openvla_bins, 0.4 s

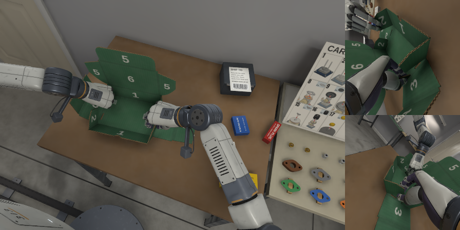R -58 35 728, -22 26 94, -93 -34 -12, 9, tips 15 36 125, 24 60 126, 6 60 125, -10 40 66, -21 39 60. L -252 -52 814, -9 -3 100, -94 -31 -9, 0, tips 14 -38 124, 20 -51 125, 5 -50 124, -10 -43 56, -22 -42 51. Camera 1513, 1 -49 -87

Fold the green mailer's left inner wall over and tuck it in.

126 128 128 128 128 128 0 128 132 128 128 125 128 128 123 128 128 128 128 128 128 128 128 128 128 128 128 128 0 128 128 128 128 128 128 128 128 128 128 128 128 128 128 128
